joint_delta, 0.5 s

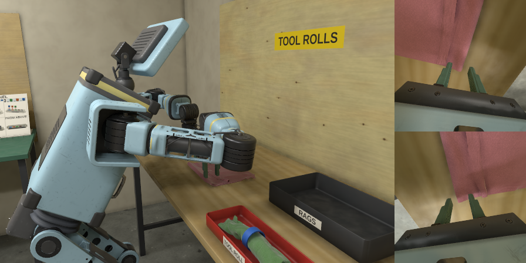R joints 111 35 -83 120 83 -94 -5, 421 -112 48, 1 1 -100, 100 0 1, 38. L joints 122 36 -96 119 88 -85 -7, 427 122 47, 1 0 -100, -100 1 -1, 38. Torso joints 350. Base. Camera -71 -1159 501, 37 90 -24, 92 -39 -2

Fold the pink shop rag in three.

R498507501518500498511500 L499500501517499498516500 B509502500
